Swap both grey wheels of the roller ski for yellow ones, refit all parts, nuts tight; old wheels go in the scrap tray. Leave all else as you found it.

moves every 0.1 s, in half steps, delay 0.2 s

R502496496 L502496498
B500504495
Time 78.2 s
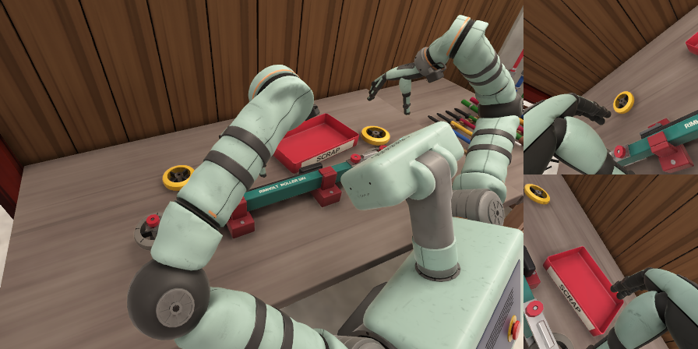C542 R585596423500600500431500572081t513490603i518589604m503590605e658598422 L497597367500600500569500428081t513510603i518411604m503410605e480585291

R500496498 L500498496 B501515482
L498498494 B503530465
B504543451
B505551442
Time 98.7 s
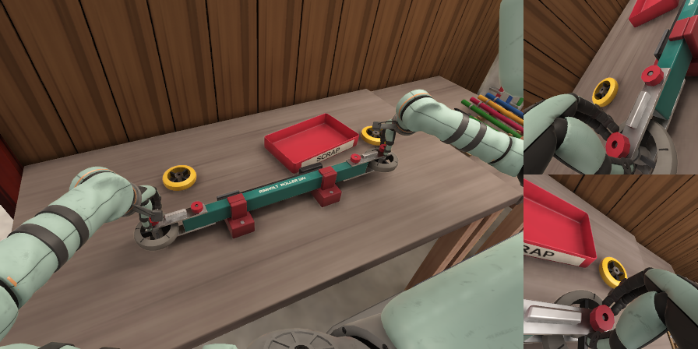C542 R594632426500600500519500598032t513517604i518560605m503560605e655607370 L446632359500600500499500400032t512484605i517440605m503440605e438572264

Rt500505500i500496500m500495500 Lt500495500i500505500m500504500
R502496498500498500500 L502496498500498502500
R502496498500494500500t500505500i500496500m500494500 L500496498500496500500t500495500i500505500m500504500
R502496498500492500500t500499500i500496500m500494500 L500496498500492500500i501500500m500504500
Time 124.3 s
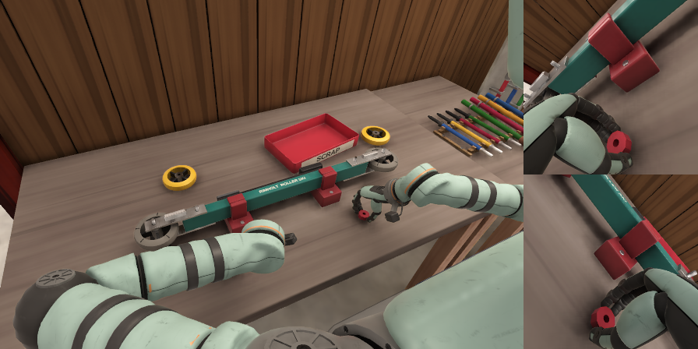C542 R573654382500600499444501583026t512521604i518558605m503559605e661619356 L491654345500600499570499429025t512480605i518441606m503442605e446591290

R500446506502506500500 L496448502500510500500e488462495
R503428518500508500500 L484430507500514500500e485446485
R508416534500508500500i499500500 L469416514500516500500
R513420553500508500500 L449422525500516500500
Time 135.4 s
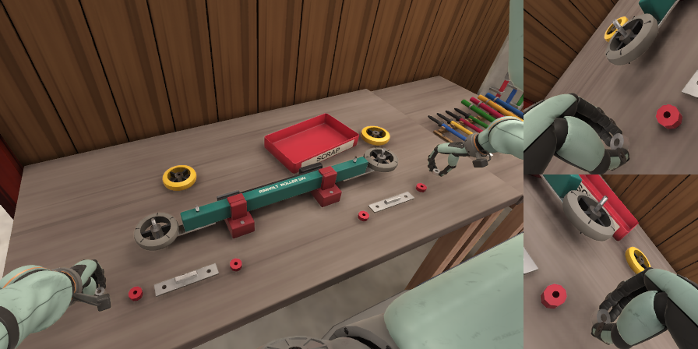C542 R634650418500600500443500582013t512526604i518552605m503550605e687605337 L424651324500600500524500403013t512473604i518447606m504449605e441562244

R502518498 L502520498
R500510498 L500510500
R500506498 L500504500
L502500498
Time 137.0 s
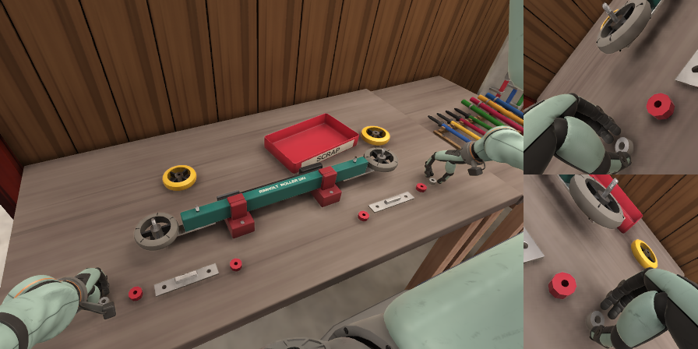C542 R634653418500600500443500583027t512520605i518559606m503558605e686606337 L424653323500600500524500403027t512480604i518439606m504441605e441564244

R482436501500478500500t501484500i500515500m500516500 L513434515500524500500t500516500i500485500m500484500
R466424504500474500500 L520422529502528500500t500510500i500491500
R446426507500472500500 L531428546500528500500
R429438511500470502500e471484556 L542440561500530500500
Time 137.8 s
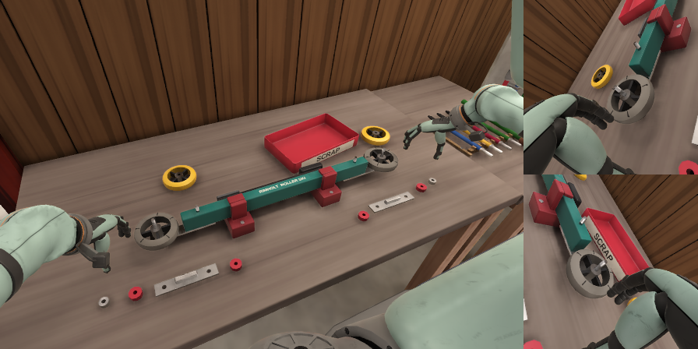C542 R612630421501600500416501554068t513499605i518579606m503579605e679596355 L436630342500600499484499401068t512501605i518421605m504420605e440561252

R442492506500476502500 L535492546500524500500
R462494502500478502500 L524494531500522500500
R482496499500486502500 L513496515502514500500
hold
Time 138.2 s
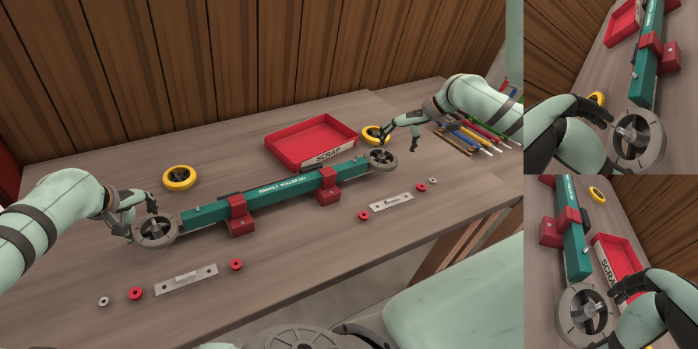C542 R599628424500600499407500538068t513499605i518579606m503579605e669599364 L444628354500600499466499406068t512501605i518421605m504420605e438566262

hold
hold
hold
hold
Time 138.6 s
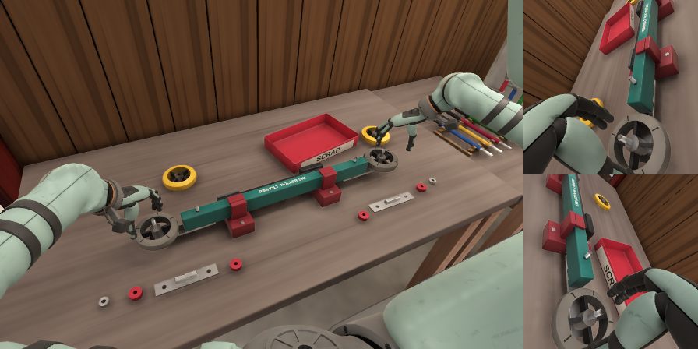C542 R598628423500600499407500536068t513499605i518579606m503579605e668599364 L444628354500600500464500407068t512501605i518421605m504420605e438566263

L500498498
R500496498
L500498498
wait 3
R502502498 L500502498
R502510498 L500508498500498500500
R502524498e498522500 L502522498
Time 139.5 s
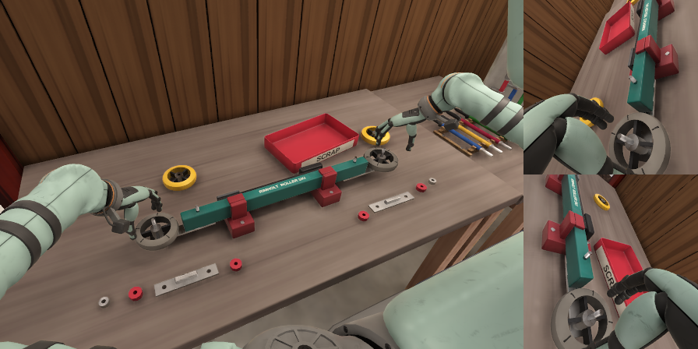C542 R598628424500600499407500536068t513499605i518579606m503579605e668599364 L444629354500600500464500407068t512501605i518421605m504420605e438567263

R502536498 L502536498
R502538500 L500538498
R500528500 L500528498
R502524496 L502524498
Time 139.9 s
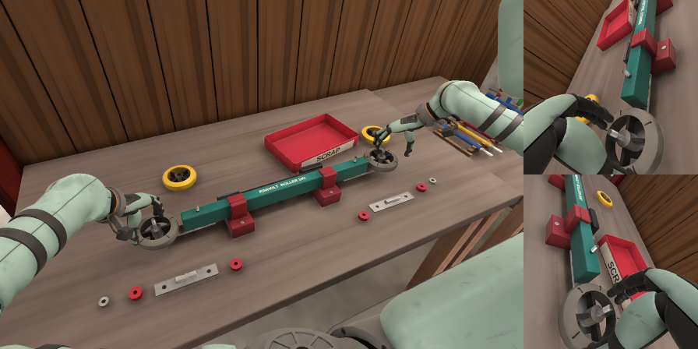C542 R598635424500600499407500536068t513499605i518579606m503579605e668604363 L444635354500600500465500406068t512501605i518421605m504420605e438571264

R502520496 L502520498
R500514498 L502514498
R500506500 L502506498
R502502498
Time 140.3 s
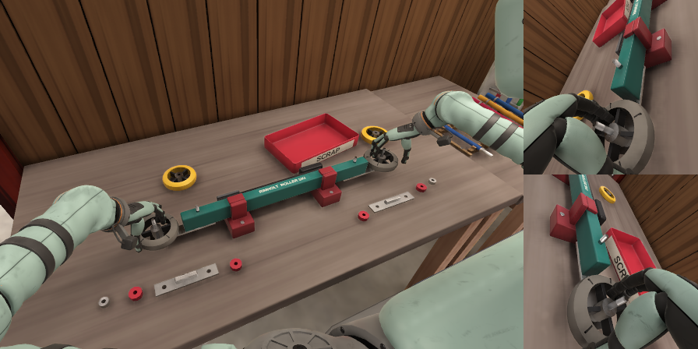C542 R598641423500600499407500536068t513499605i518579606m503579605e667606362 L444641354500600500465500406068t512501605i518421605m504420605e438573264

L500498498
hold
hold
Rt500502500i500499500m500497500 Lt500498500i500504500m499503500
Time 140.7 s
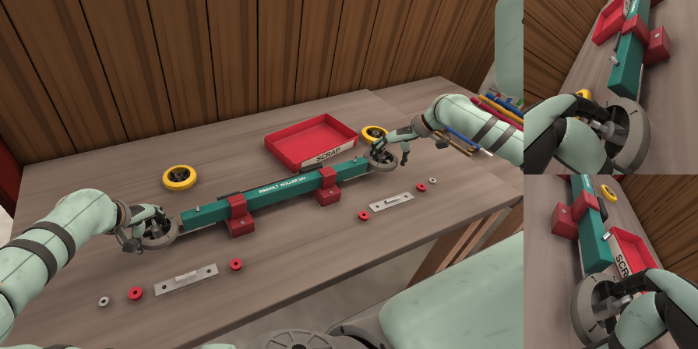C542 R598642423500600499407500536068t513499605i518579606m503580605e667607362 L444642354500600500465500406068t512501605i518421605m504420605e438574264

Rt500508500i500493500m500491500 Lt500492500i500509500m500509500
Rt500511500i500489500m500488500 Lt500489500i500512500m500512500
Rt500508500i500501500m500499500 Lt500492500i500501500m500501500
R502496498t500502500i500499500m500500499 Lt500498500i500503500m499500500
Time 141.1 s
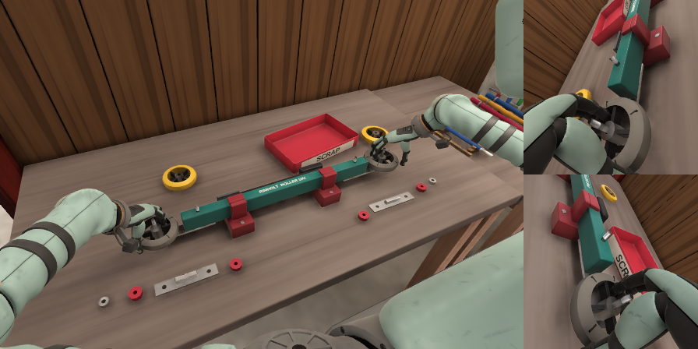C542 R598642424500600499407500536061t513503605i518577606m503576605e667607362 L444642355500600500465500406060t513497605i518425605m504424605e438574265

Rt500510500i499494500m500497499 Lt500489500i500508500m500503500
Rt500517499i499487500m500492499 Lt501482499i500515500m500508499
Lt501483499
Rt501519498i500486500m500489500 Lt502481498i500516499m499511499
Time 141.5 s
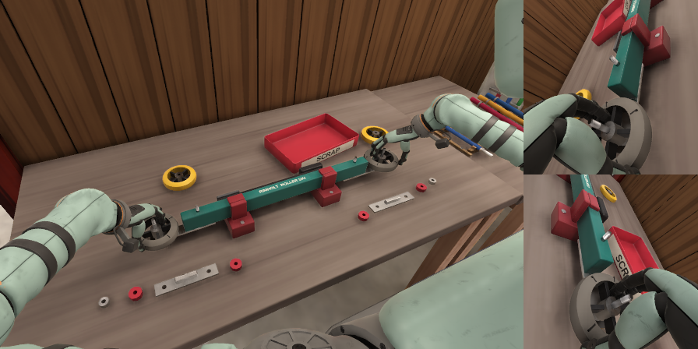C542 R598642424500600499407500536057t513506605i517576605m504576605e667607362 L444642354500600500465500406056t512494605i517426605m504424605e438574264

R502492498t501520497i501487499m500490499 L502492498
R502486498 L502488498m499510499
R502478498m499490499 L502478496t501480498
R502470496 L502470496
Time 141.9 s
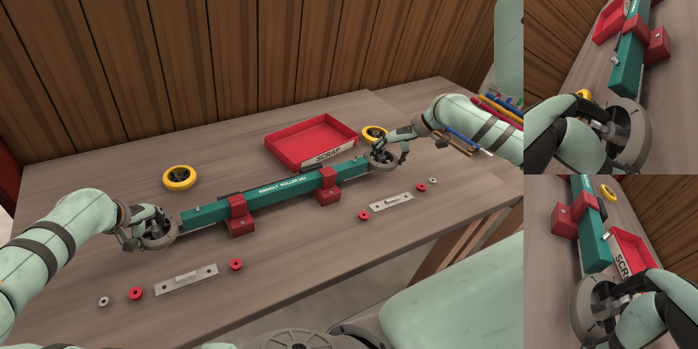C542 R598641424500600499407500536055t513507605i517573606m504575605e667606362 L444641355500600500465500406055t513494605i517427605m504426605e438573264

R502462496 L502462496
R502454496 L502454496
R502446496 L502446496
R498442498500502500500 L504440500
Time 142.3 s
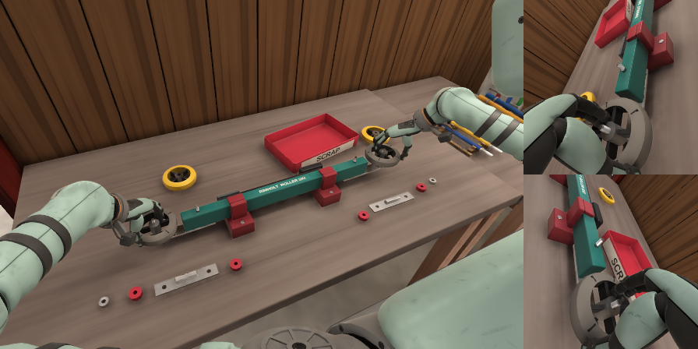C542 R598635424500600499407500536055t513507604i517573605m504575605e669602364 L444635355500600500465500406055t513494605i517427605m504426605e438570263

R478448507500508500500 L525446514500498500500
R455458519500516500500 L548458533500496500500
R434476532500520500500 L569476552500494500500
R418490539502524500500 L582490561500494500500t500480498i501514499m500508499e506500568
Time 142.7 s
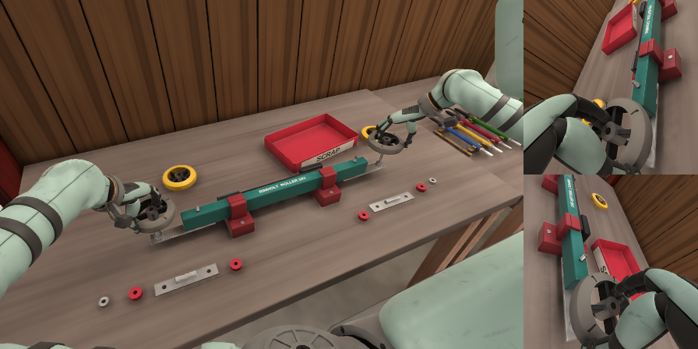C542 R595624425500600499408500540055t513507604i517573605m504574605e665596369 L448624357499600500466500406055t513494605i517428605m504426605e438566265

R412496540502526502500e418514541 L588496563500494498500
R414496535502524502500 L588494561502494500500
R420498531502524500500 L590496558502492500500
R430494528502524500500 L590492560502492500500
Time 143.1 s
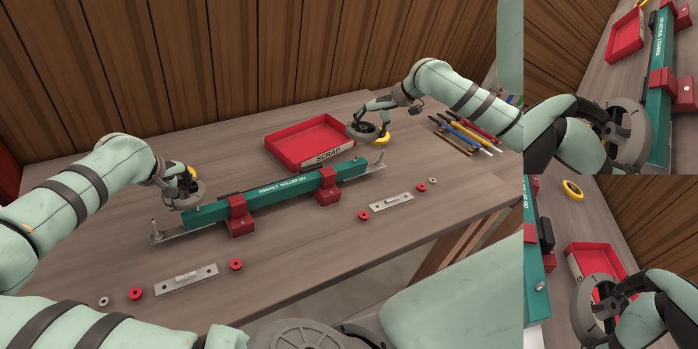C542 R577623434500600499417501556055t513507604i517573605m504574605e649598378 L466623371500600499470499404055t513494605i517428605m504426605e440568281

R449496521502522502500 L588496561502492500500
R467496512502520502500 L588496561502492500500
R484496505 L590496560500492498500e547502585
L588496561500492500500
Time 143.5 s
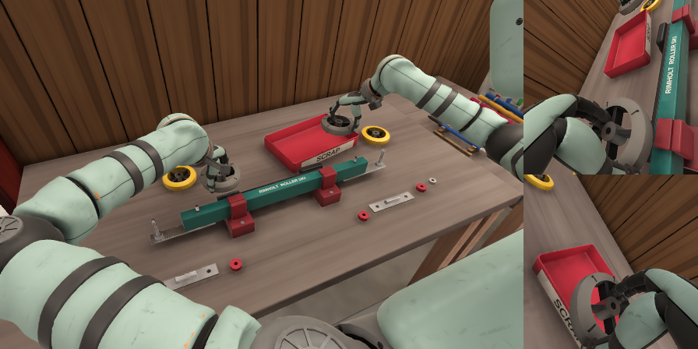C542 R563622440500600499428501569055t513507604i517573605m504574605e637597382 L485623385499600500476500403055t513494605i517428605m504426605e447569299

L588496563502492500500
L588496561502494500500
L586496561502494500500
L586496561502492500500
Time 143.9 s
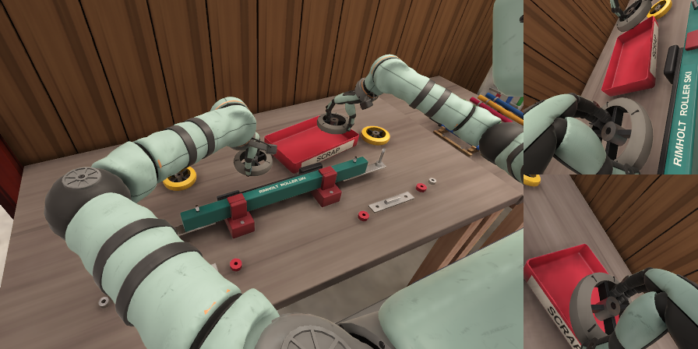C542 R562622441500600500430500572055t513507604i517573605m504574605e636597382 L504623399500600499482499402055t512494605i517428605m504426605e461569317

L582496557502492498500
L573496551502494498500
L554498537502494500500
Rt500520498i502488500m498491499 L535496522502494500500
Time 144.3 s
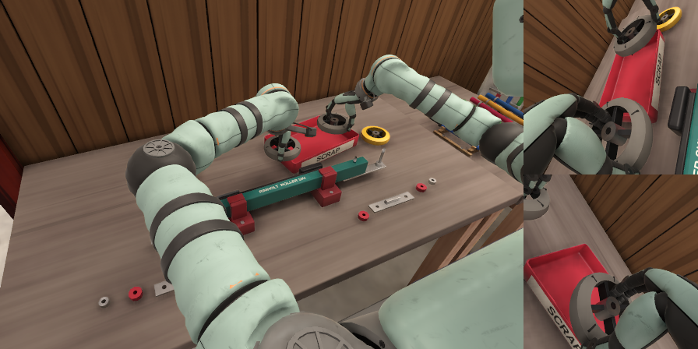C542 R562622441500600500430500571055t513507604i517573605m504574605e636597382 L523623413500600499487499401055t512494605i517428605m504426605e479571330

L517496509
hold
hold
hold
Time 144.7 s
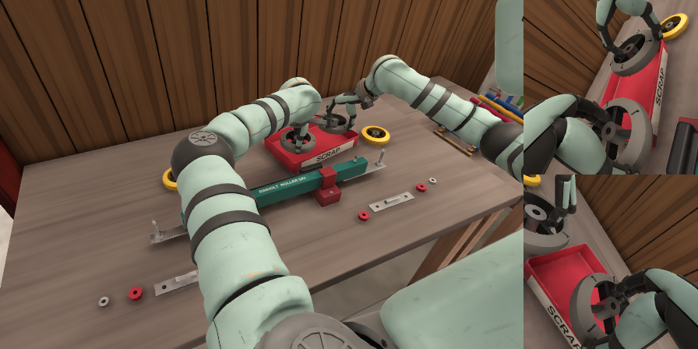C542 R562622441500600500430500571055t513506604i517573606m504574605e636597382 L530623418500600500490500401055t512494605i517428605m504426605e485571333

hold
hold
R498494494500502500500 L498496496
R498494494
L498494494
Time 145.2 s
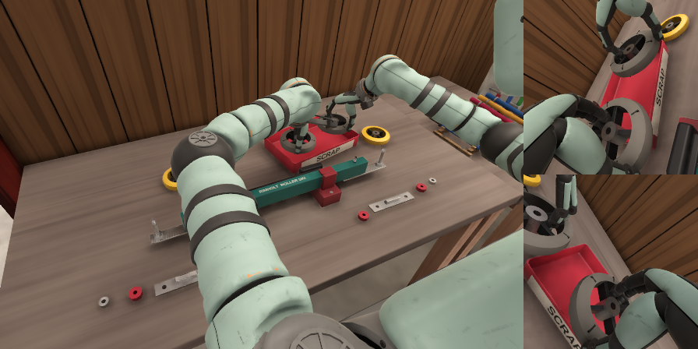C542 R562622441500600500430500572055t513506604i518573606m504574605e636597382 L530623418500600500490500401055t512494605i517428605m504426605e485571333

hold
hold
Li501514499m498508499
B504498500
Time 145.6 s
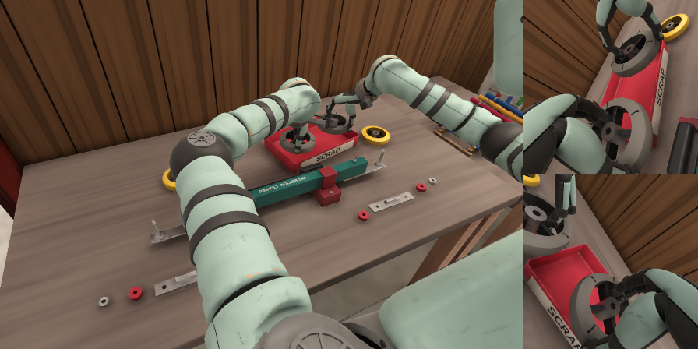C542 R562622441500600500431500572055t513506604i518573606m504574605e636597382 L530622417500600500490500401055t512494605i517428605m504426605e485571333

B514491500
B527483500
B537477500
B541475500
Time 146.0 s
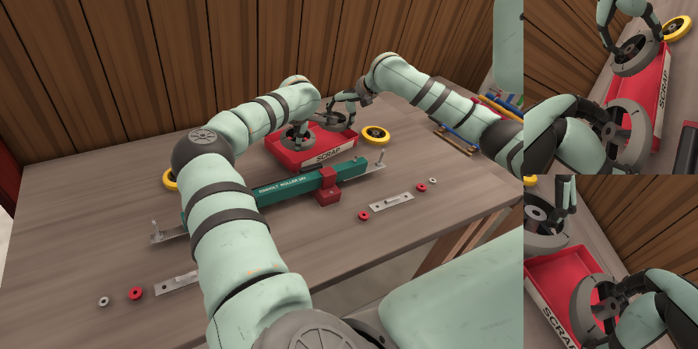C542 R562621446500600500431500572055t513506604i518573606m504574605e636597389 L530621422500600501490501401055t512494605i517428605m504426605e486571340

B538476500
B530481500
B517489500
hold
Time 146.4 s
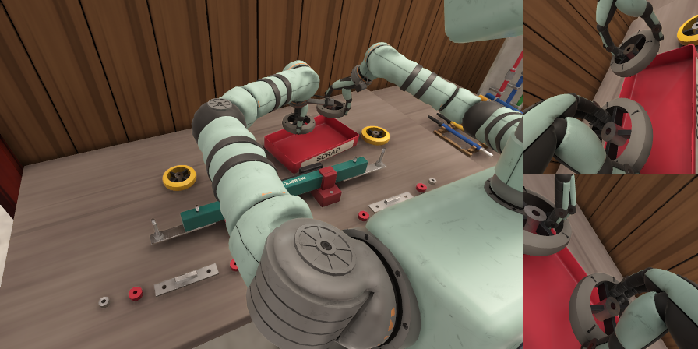C542 R566624469500600499431501572055t513506604i518573606m504574605e639597408 L534624446500600499490499401055t512494605i517428605m504426605e488571359

hold
hold
hold
hold
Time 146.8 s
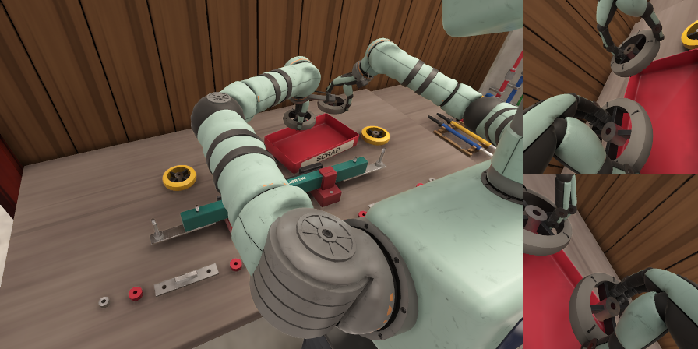C542 R565621466500600500431500572055t513506604i518573606m504574605e640597409 L533621443500600501490501401055t512494605i517428605m504426605e488571360

hold
hold
hold
hold
